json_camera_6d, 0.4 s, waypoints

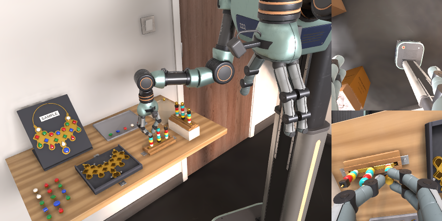R -64 86 1158, 8 86 50, -87 30 -39, 4, tips 0 -10 146, 12 9 147, -12 12 146. L 181 -10 485, 8 87 49, -29 -45 84, 126, tips 0 75 145, 12 -74 147, -12 -74 147. Base. Camera 739, -8 -87 -49
{"right": {"position": [-0.064, 0.086, 1.158], "rotation": [0.490, 0.399, -0.775, -0.868, 0.305, -0.391], "gripper": 0.004, "thumb": [0.000, -0.010, 0.146], "index": [0.012, 0.009, 0.147], "middle": [-0.012, 0.012, 0.146]}, "left": {"position": [0.181, -0.010, 0.485], "rotation": [-0.953, 0.210, -0.218, -0.293, -0.454, 0.841], "gripper": 0.126, "thumb": [0.000, 0.075, 0.145], "index": [0.012, -0.074, 0.147], "middle": [-0.012, -0.074, 0.147]}, "base": [0.000, 0.000, 0.000]}

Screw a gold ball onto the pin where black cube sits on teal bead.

{"right": {"position": [-0.064, 0.088, 1.155], "rotation": [-0.408, 0.481, -0.776, -0.910, -0.139, 0.392], "gripper": 0.000, "thumb": [0.000, -0.005, 0.144], "index": [0.012, 0.004, 0.145], "middle": [-0.012, 0.009, 0.145]}, "left": {"position": [0.181, -0.011, 0.486], "rotation": [-0.953, 0.209, -0.219, -0.293, -0.453, 0.842], "gripper": 0.126, "thumb": [0.000, 0.075, 0.145], "index": [0.012, -0.074, 0.147], "middle": [-0.012, -0.074, 0.147]}, "base": [0.000, 0.000, 0.000]}
